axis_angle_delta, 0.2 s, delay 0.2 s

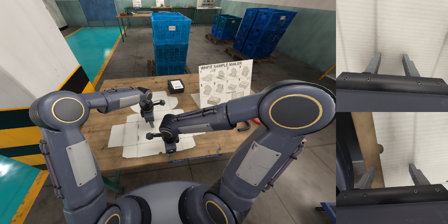R 322 -51 26, 10 0 -100, 99 3 10, 77. L 497 30 29, 0 -9 -100, -100 -3 0, 49. Base. Camera 52 -11 592, 68 -9 -73, -13 -99 0

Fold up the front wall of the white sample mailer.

right position: 0.8 0.0 -1.0; rotation: 0.15 0.99 -0.04 1.6
left position: 0.0 0.7 -1.4; rotation: 1.00 -0.01 -0.01 5.5
base: 0.0 0.0 0.0
